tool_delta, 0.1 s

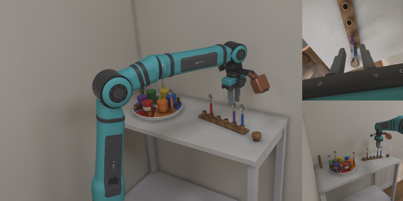R 297 685 1389, 0 100 0, 76 0 65, 32. Base. Camera 1690, -5 42 91, 99 11 0

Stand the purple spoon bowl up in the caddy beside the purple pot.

R500499542 B500500500
